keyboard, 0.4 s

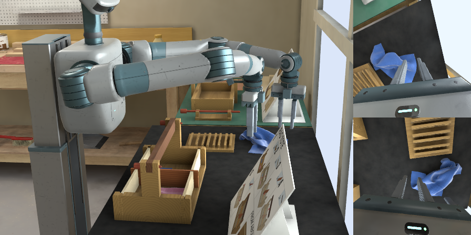R 266 648 1781, 0 100 3, 40 -2 91, 36. L 421 667 1894, -3 100 1, 93 3 -36, 36. Base. Camera 1559, -1 31 95, 100 3 0

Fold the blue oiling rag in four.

R> d2 f10 w2
